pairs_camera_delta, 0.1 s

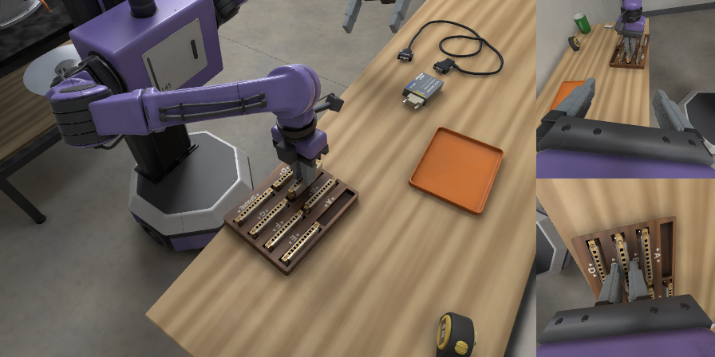R 73 -8 728, 17 63 76, 72 45 -53, 16. L 216 -325 759, -33 94 -5, -76 -24 60, 94. Camera 638, -3 -60 -80

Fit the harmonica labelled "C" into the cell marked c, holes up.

R: position x=-1 y=+3 z=+2 rotation rx=+0.3 ry=+0.3 rz=-0.2 grip=-16 | L: position x=+0 y=+0 z=+0
